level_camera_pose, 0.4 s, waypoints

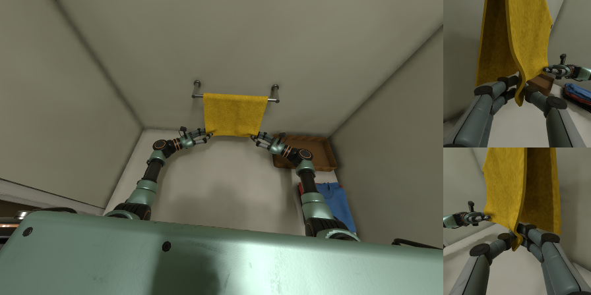R 167 595 452, -81 5 58, 57 23 79, 0, tips 0 -7 146, 12 4 147, -12 6 147. L -66 595 470, 89 5 44, 44 -23 -87, 0, tips 0 11 146, 12 -5 148, -12 -5 147. Base. Head 5 57. Camera 790, 0 84 54, 100 0 0
R542649363419505558557523579000t500500500i500500500m500500500 L484649367589505544544477413000t500500500i500500500m500500500 B500500500 E500500

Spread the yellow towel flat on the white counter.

R541646359419503558556535575000t500531479i500475485m500476486 L483646364589504545544465417000t500467479i500526484m500524486
